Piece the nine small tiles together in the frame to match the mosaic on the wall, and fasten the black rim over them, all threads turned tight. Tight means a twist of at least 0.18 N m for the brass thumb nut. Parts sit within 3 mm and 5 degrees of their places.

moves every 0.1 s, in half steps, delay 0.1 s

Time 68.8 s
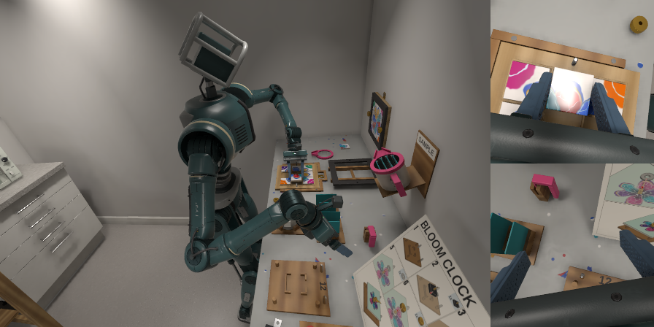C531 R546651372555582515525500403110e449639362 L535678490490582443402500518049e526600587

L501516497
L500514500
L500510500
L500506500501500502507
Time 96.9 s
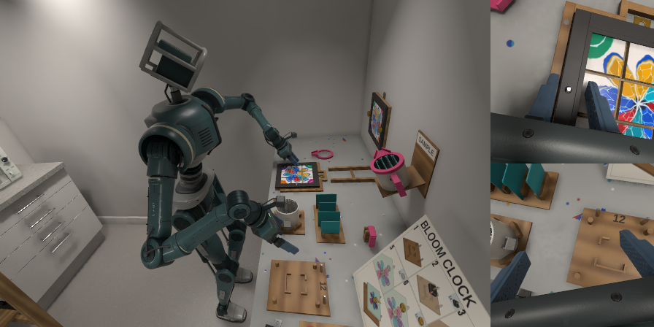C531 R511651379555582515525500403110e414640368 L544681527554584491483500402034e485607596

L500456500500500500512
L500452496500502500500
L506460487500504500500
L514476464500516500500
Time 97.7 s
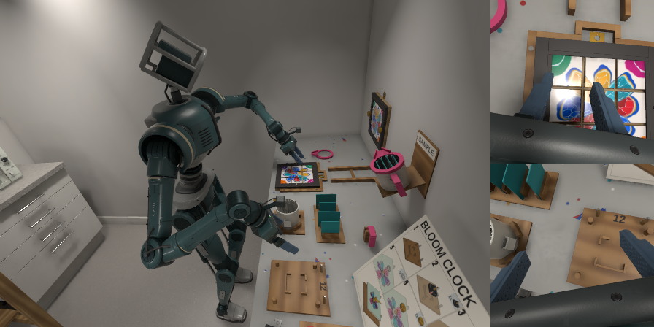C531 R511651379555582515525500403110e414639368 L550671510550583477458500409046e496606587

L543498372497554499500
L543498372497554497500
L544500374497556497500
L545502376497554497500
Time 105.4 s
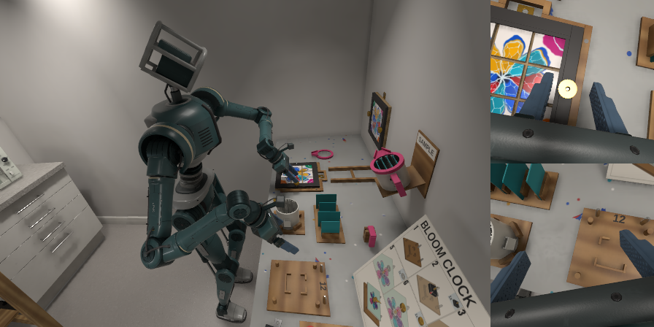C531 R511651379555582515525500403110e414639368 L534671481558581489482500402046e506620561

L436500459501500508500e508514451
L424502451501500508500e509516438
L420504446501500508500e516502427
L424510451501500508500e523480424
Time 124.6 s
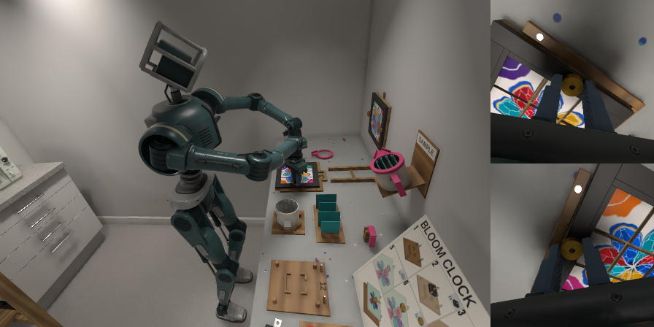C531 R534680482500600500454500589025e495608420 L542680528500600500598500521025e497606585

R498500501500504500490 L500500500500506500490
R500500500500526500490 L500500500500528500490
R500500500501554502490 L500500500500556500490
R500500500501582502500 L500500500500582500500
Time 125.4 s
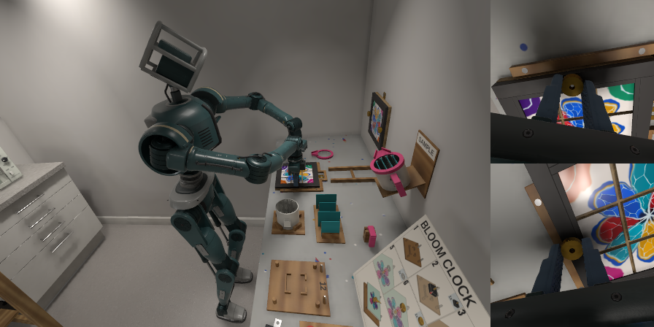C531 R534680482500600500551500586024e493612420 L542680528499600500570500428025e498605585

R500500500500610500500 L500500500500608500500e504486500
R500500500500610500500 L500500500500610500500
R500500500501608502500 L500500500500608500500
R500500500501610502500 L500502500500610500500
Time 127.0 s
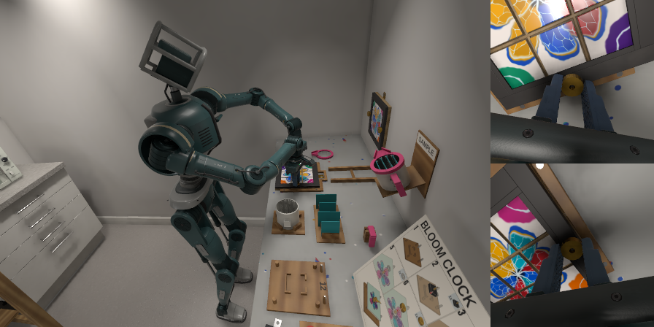C531 R534680482500600500434500425024e487625423 L542680528500600500445500584025e500599584

R502502499500610500500 L500502500500608500500
R502502499500610500500 L500502500500610500500
R500502500500606500500 L500502500500608500500e504490499
R499502498500592500500 L500502500500592500500
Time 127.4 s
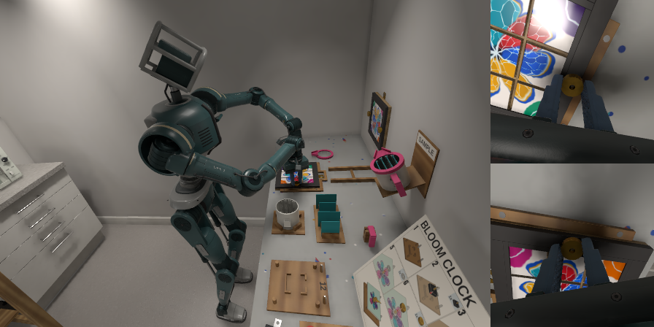C531 R534680482500600500401500487024e485628425 L542680528500600500514500599025e500598584

R499502498501570502500 L500502500500570500500
R499502498500540500500 L500502500500540500500
hold
hold
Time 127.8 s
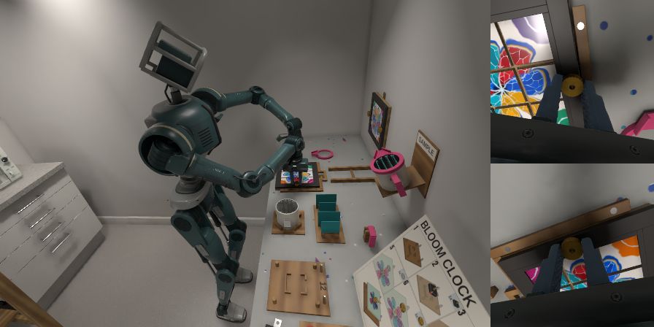C531 R534680482500600500405500530024e483631427 L542680528500600500554500584025e501597584

R499502498500500500510 L500502500500500500510
R499502498500500500508 L500502500500500500508
hold
hold
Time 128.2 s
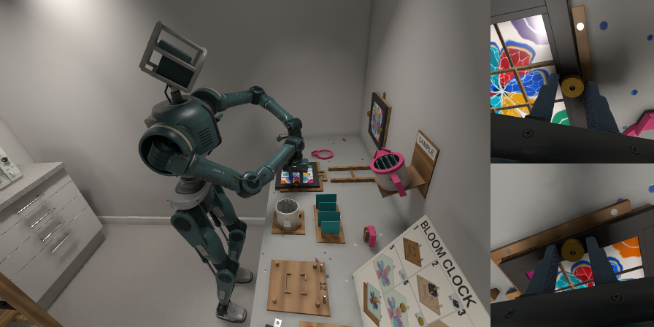C531 R534681481500600500405500531032e483631426 L542680528499600500555500584033e501597584

R501500502500494500500 L502498499500494500500
R501500502500472500500 L502498499500472500500
R501500502500444500500 L500500500500444500500
R500500500500418500500 L498500501500418500500
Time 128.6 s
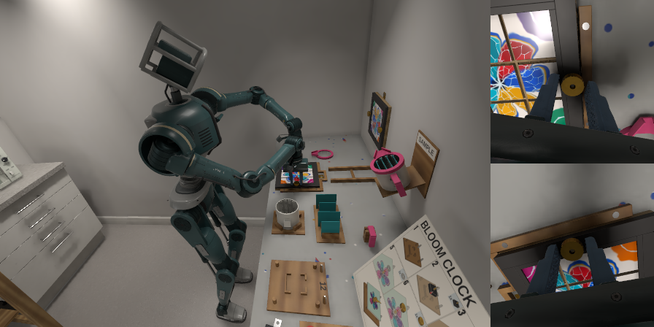C531 R534681482500600500401500516032e483631426 L542680528500600500541500591033e501597584

R500500500500400500500 L500500500500400500500
R500498500500392500500 L500500500500392500500
R500500500500390500500 L500500500500390500500e500498500
R500500500499390498500 L500500500500390500500
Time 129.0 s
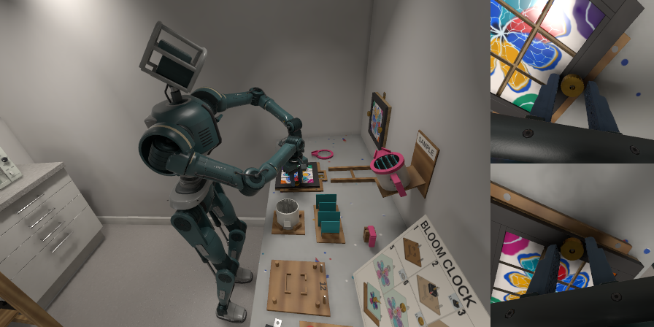C531 R534681482499600500424500435032e487625423 L542680528499600500458500591033e500598584

R500500500501390497500 L502500499500390500500
R500500500500390500500e506488493 L500502500500390500500
R500498500500390500500 L500500500500390500500
R498500501500390500500 L500500500500390500500
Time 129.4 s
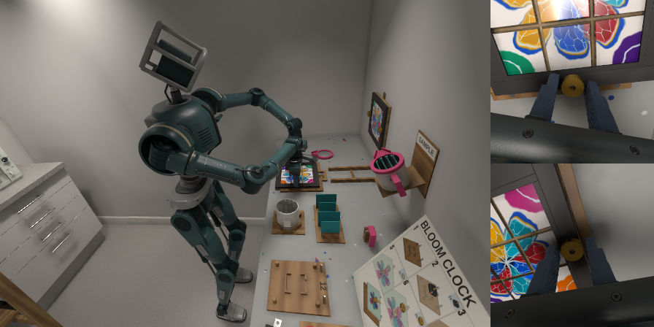C531 R534680482500600500497500400032e489622422 L542680528499600500405499530033e500599584

R502500499499392498500 L500500500500390500500
R502500499500392500500 L500500500500390500500
R500500500500390500500 L500500500500392500500
R500500500500390500500 L498500501500392500500e498504501
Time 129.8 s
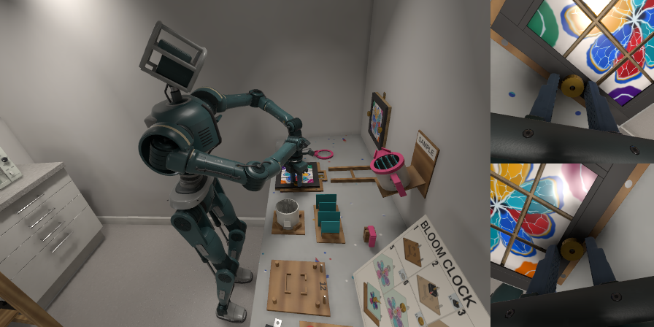C531 R534681482500600500563500423032e491619421 L542680528499600500409499459033e499601585

R500498500500390500500 L500500500500390500500
R499500503502390499500 L500500500500388500500
R500500500502390499500 L500500500500390500500
R500500500499390498500 L500500500500390500500e500502500
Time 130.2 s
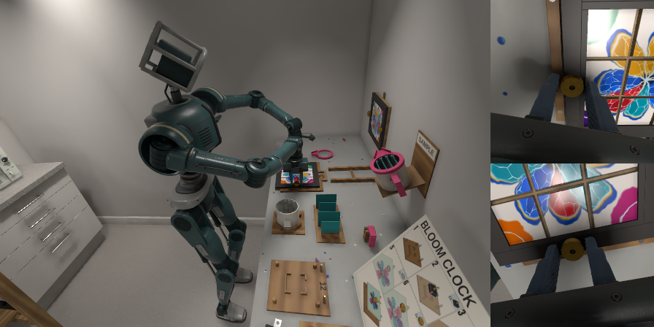C531 R534681482500600500600500506032e493614420 L542680528500600500479500402033e498603585

R500500500499390498500 L500500500500390500500
R501500502500390500500 L500500500500390500500
R500500500500390500500 L500500500501390502500
R500498500500390500500 L500500500501390502500
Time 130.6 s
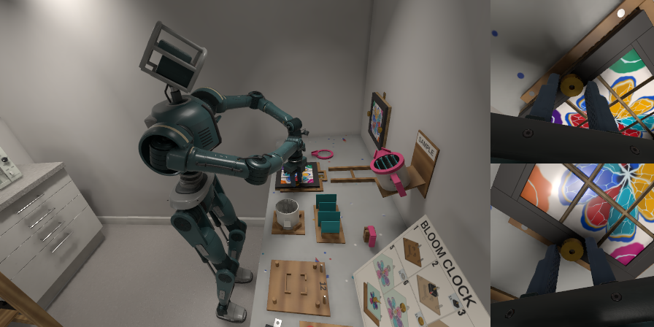C531 R534681482500600500563500578032e494611420 L542680528499600500559500419033e498604585

R500500500500392500500e499496498 L500500500500392500500
R498500501500390500500 L498502501500390500500
R498500501499392498500 L500500500500392500500
R500500500499408498500 L500500500500408500500e500502500
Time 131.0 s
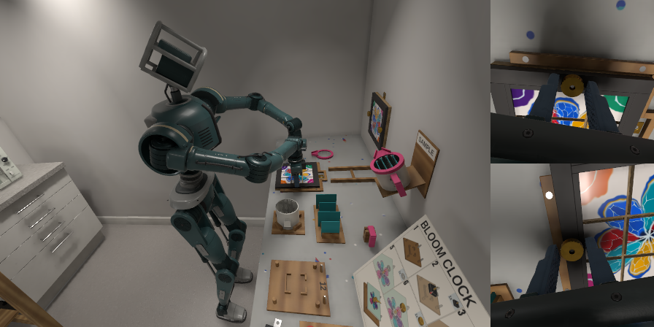C531 R534680482500600500496500600032e494610420 L542680528500600500598500478033e497606585

R502500499500430500500 L500500500500430500500
R500500500500462500500 L500500500500462500500
R500500500500488500500 L500500500500488500500
R500500500500498500500
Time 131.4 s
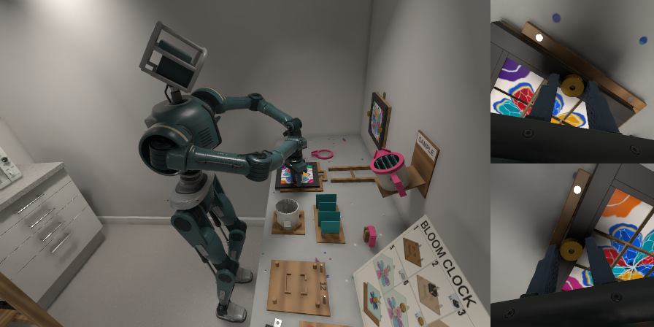C531 R534680482500600500454500589032e495609420 L542680528500600500598500521033e497606585

R500500500500500500488 L500500500500500500488
hold
hold
L500500500
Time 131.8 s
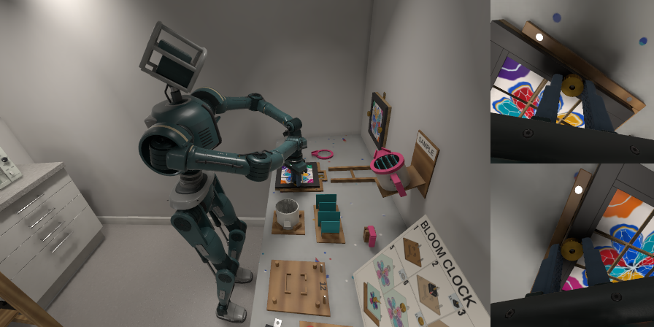C531 R534680482500600500454500589025e495609420 L542680528500600500598500521025e497606585

R501500502500504500490 L500500500500506500490
R501500502500528500490 L500500500500528500490
R500500500500556500490 L500500500500554500490
R500500500501584502500 L500500500500582500500
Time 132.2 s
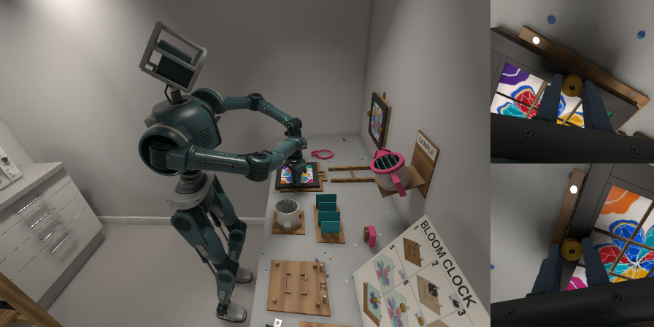C531 R534681482500600500473500596024e495609420 L542680528500600500600500500025e497606585

R500500500501602502500 L500500500500602500500
R500500500500608500500 L500500500500608500500
R500500500500608500500 L500500500500610500500e506488498
R500500500500608500500 L500500500500610500500
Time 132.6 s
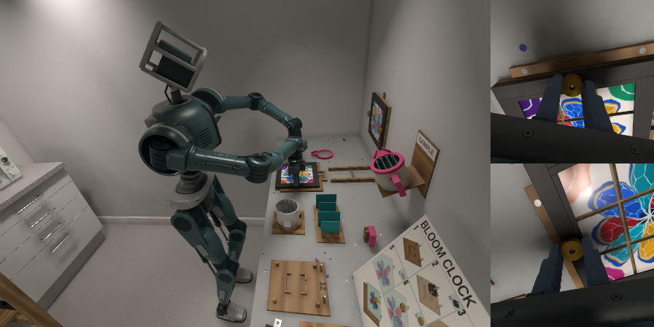C531 R534681482500600500550500586024e494611420 L542680528499600500570500428025e498604585

R500500500500610500500e494518500 L500500500500608500500
R500500500501610502500 L500500500500608500500
R500500500501610502500 L500500500500610500500
R500500500500610500500 L500500500499610498500
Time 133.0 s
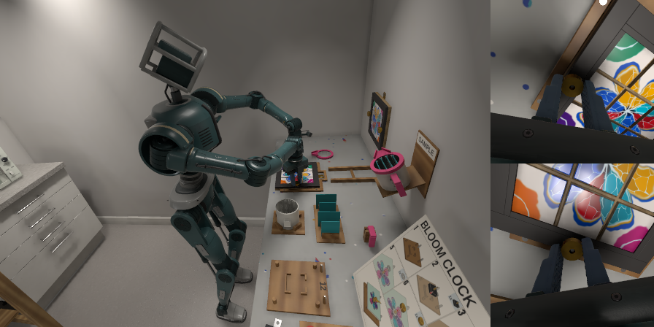C531 R534681482500600500595500531024e493614420 L542680528499600500505500400025e498603585

R500500500500610500500 L500500500499610498500e504490499
R500500500500610500500 L500500500500610500500
R500500500501610502500 L500500500500610500500
R500500500501610502500 L500500500500610500500
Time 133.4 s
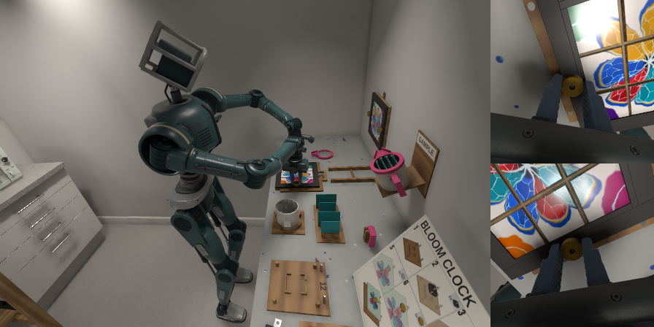C531 R534681482500600500582500442024e491617420 L542680528500600500423500436025e499601585

R500502500501612502500e491522504 L500500500500612500500
R500502500501610502500 L500500500500610500500e504492499
R500502500501610502500 L500500500500610500500
R500502500501608502500 L500500500500610500500
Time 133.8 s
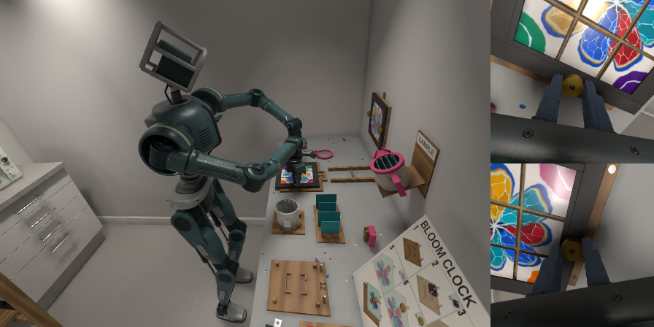C531 R534681482500600500511500401024e490621421 L542680528500600500401500515025e500600585

R500502500500608500500 L500500500500610500500
R500502500500610500500 L500500500500610500500e504490499
R500502500500610500500 L500500500500610500500
R500502500500612500500e485524510 L500500500500610500500
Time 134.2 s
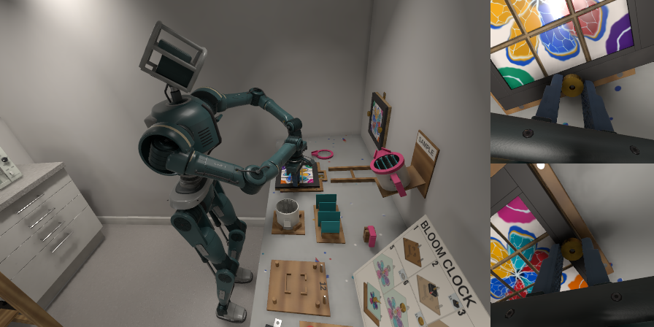C531 R534681482500600500435500424024e488624423 L542680528499600500444500583025e500598584

R500502500501612502500 L500500500500610500500
R500502500503610501500 L500500500500610500500
R500502500500606500500 L500500500500608500500
R500502500500590500500 L500500500500592500500
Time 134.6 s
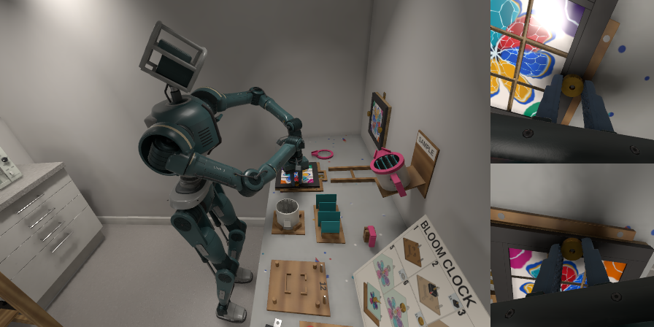C531 R534681482500600500400500497024e485629425 L542680528500600500524500597025e501598584

R500502500500570500500 L500500500500570500500
R500502500500540500500 L500500500500540500500
hold
hold
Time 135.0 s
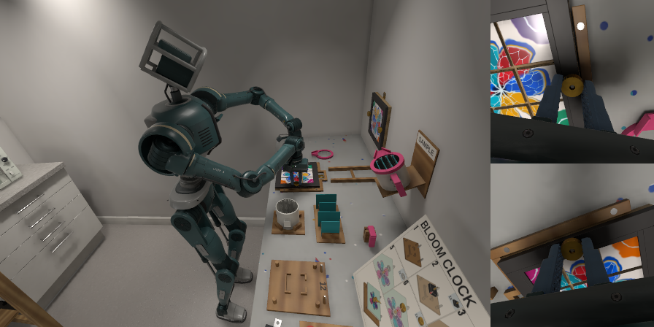C531 R534681482500600500405500530024e483630426 L542680528500600500554500584025e501597584

R500502500500500500510 L500500500500500500510
R500502500500500500508 L500500500500500500508
hold
hold
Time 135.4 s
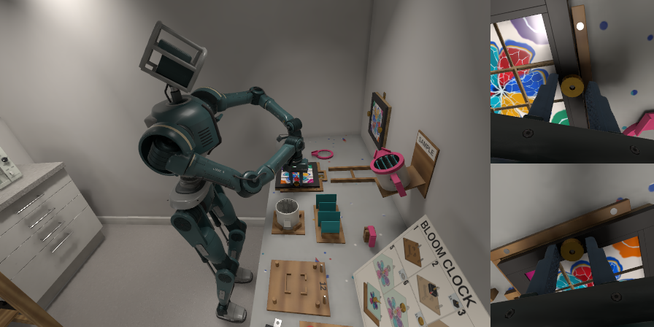C531 R534681482500600500405500531032e483631426 L542680528500600500554500584035e501597584

R500500500500494500500 L500500500500494500500e502494499
R502500499500472500500 L500500500500472500500e502494499
R502498499500444500500 L500500500500444500500
R500498500500418500500 L500500500500418500500
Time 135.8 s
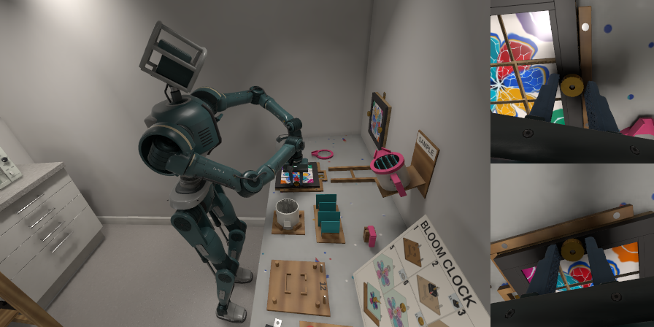C531 R534681482500600500401500516032e484630426 L542680528500600500541500591033e501597584

R498500501500398500500 L500500500500400500500
R500500500500392500500 L500500500500392500500
R500500500500390500500 L500500500500390500500
R500500500500390500500e508488493 L500502500500390500500
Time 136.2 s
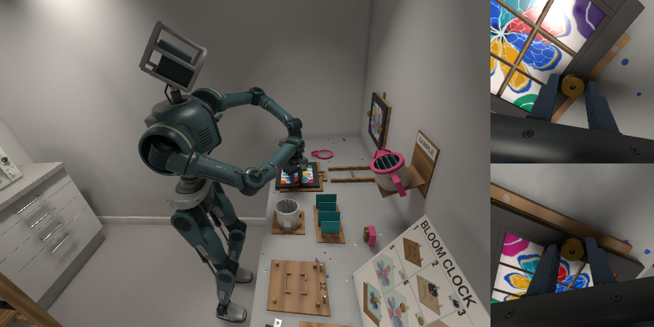C531 R534681482500600500417500444032e487626424 L542680528500600500468500595033e500598584

R500500500501390497500 L500500500500388500500e500500500
R500500500502390499500 L500500500500390500500
R500500500500388500500 L500498500500390500500
R500500500499390498500 L500500500500390500500
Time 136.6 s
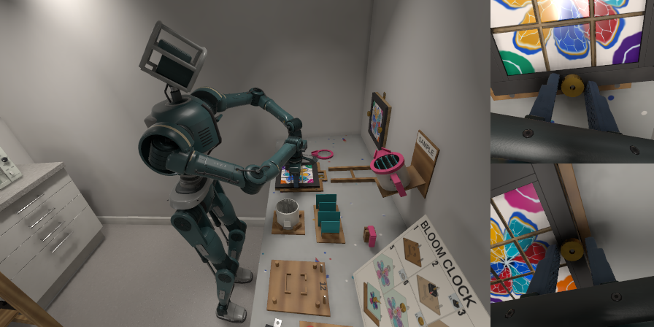C531 R534681482500600500496500400032e489622421 L542680528499600500405499531033e500599584

R500500500499390498500 L500500500500388500500
R498500501500390500500 L500500500500390500500
R501500502500392500500 L500500500500392500500
R500500500500392500500 L500500500500392500500e498504501
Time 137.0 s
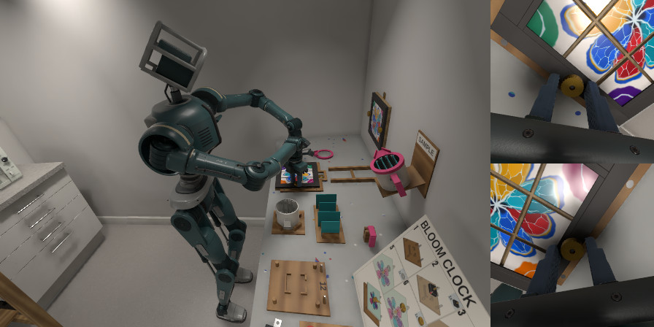C531 R534681482500600500571500430032e491617420 L542680528499600500413499450033e499602585

R500498500500390500500 L500500500500390500500
R500500500500390500500 L500500500500390500500
R500500500501390497500 L500500500500390500500
R500500500501390497500e503494497 L500500500500390500500e500502500
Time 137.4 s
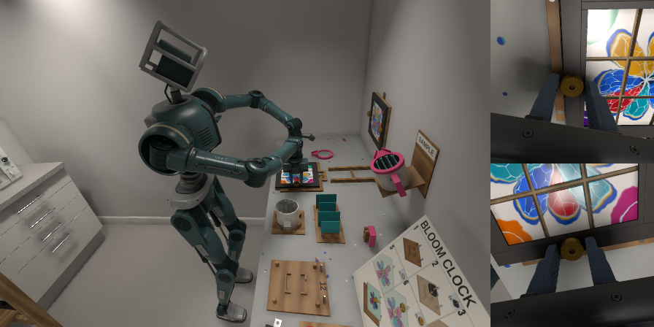C531 R534681482500600500600500506032e493614420 L542680528500600500479499402033e498603585

R500500500500392500500 L500500500500390500500
R501500502500390500500 L500500500500390500500
R501498502499390498500 L498500501501390502500
R500500500499390498500 L500500500501390502500
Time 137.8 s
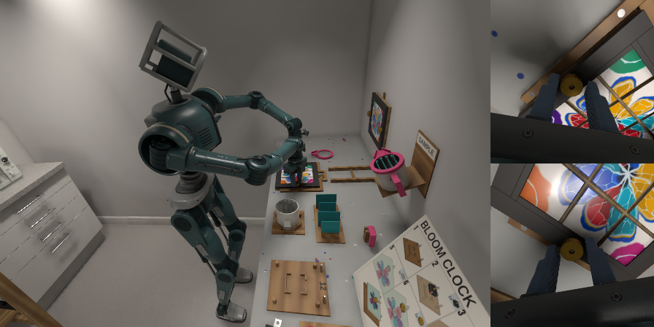C531 R534681482500600500571500571032e493612420 L542680528500600500550500413033e498604585

R500500500500390500500 L502500499500390500500
R500500500500390500500 L500500500500392500500e500502500
R498500501500394500500 L498500501500394500500
R500500500499408498500 L500500500500408500500
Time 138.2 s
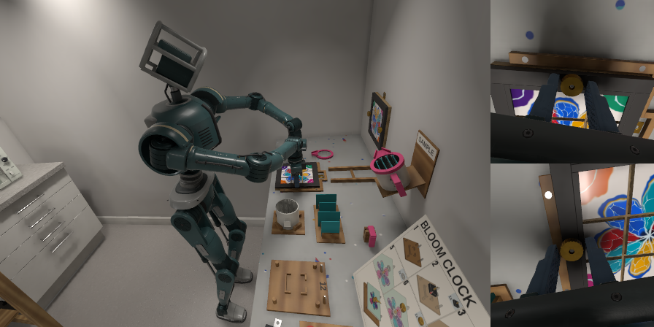C531 R534681482500600500486500599032e494609420 L542680528500600500599500488033e497605585

R500500500499430498500 L500500500501430502500
R500500500500460500500 L500500500501460502500
hold
hold
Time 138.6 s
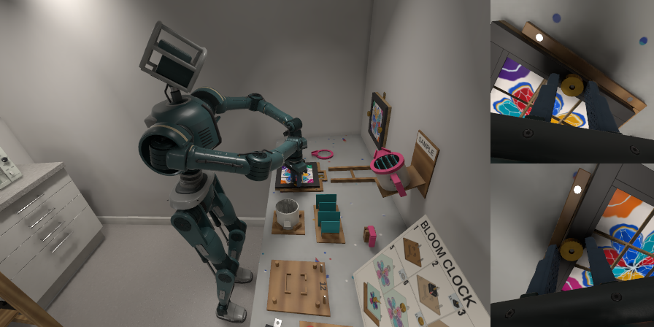C531 R534681482500600500454500589032e495608420 L542680528499600500598501521033e497606585

R500500500500500500488 L500500500500500500488
hold
hold
hold
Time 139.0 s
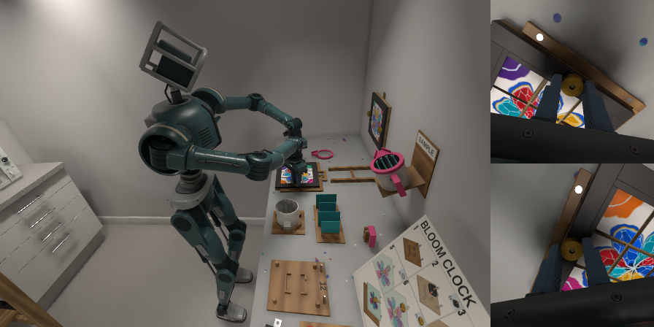C531 R534681482500600500453500589025e495608420 L542680528499600500598501522025e497606585

R500500500500506500490 L500500500500506500490
R500500500500528500490 L500500500499528498490
R500500500500556500490 L500500500499556498490
R500500500501582502500 L500500500500582500500
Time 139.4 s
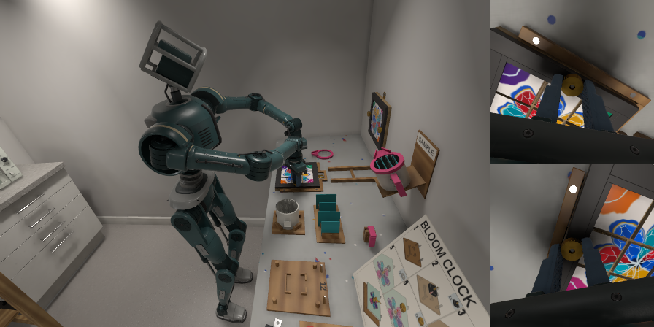C531 R534681482500600500474500596024e495609420 L542680528499600500600501500025e497606585

R500500500501600502500 L500500500500600500500
R500500500501608502500e494516500 L500500500500608500500e506488500
R500500500501610502500 L500500500500610500500
R500500500501610502500 L500500500499610498500
